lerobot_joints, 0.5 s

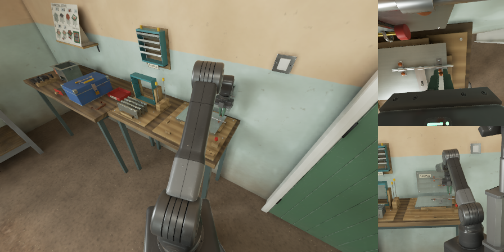R joints 23 63 46 0 71 16, 667 -326 79, -1 0 -100, -63 -78 0, 10. Torso joints 482. Base. Camera -84 -13 698, 73 -10 -68, -13 -99 0
{"j1.pos": 22.7, "j2.pos": 63.1, "j3.pos": 46.1, "j4.pos": -0.1, "j5.pos": 71.0, "j6.pos": 16.4, "grip.pos": 9, "t1.pos": 482.1, "forward.pos": 0.0, "left.pos": 0.0, "turn_left.pos": 0.0}

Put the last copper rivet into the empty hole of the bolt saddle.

{"j1.pos": 22.8, "j2.pos": 67.6, "j3.pos": 40.1, "j4.pos": -0.1, "j5.pos": 72.0, "j6.pos": 16.3, "grip.pos": 0, "t1.pos": 482.1, "forward.pos": 0.0, "left.pos": 0.0, "turn_left.pos": 0.0}
